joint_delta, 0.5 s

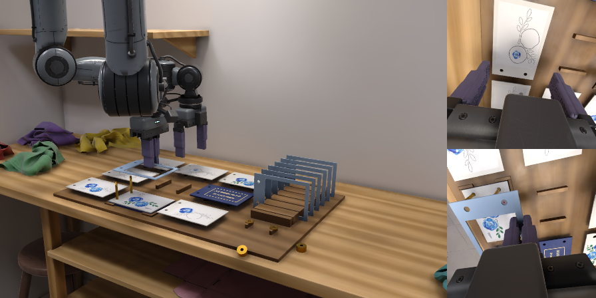R joints 0 2 -64 91 -2 -89 -51, 211 97 100, 1 0 -100, 89 46 1, 8. L joints -8 1 -5 96 -27 -88 -31, 370 186 90, 0 0 -100, -89 -45 0, 94. Torso joints 699. Base. Camera -214 -990 452, 49 83 -27, 86 -51 0

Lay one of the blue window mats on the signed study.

R493509495504501506504492 L499503497501501502503500 B500500500
